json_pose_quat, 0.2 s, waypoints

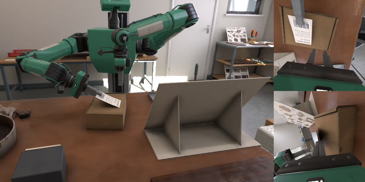R 654 55 904, -7 88 -46, 4 -46 -89, 0. L 567 139 939, 1 0 -100, -100 -9 0, 26. Base. Camera 1449 303 1246, -93 -9 -37, -11 99 2
{"right": {"position": [0.654, 0.055, 0.904], "rotation": [0.519, -0.854, -0.038, 0.020], "gripper": 0.000}, "left": {"position": [0.567, 0.139, 0.939], "rotation": [0.001, -0.739, 0.674, -0.003], "gripper": 0.026}, "base": [0.000, 0.000, 0.000]}

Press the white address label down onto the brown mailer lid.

{"right": {"position": [0.655, 0.047, 0.884], "rotation": [0.518, -0.854, -0.038, 0.021], "gripper": 0.001}, "left": {"position": [0.613, 0.136, 0.917], "rotation": [0.001, -0.739, 0.674, -0.004]}}
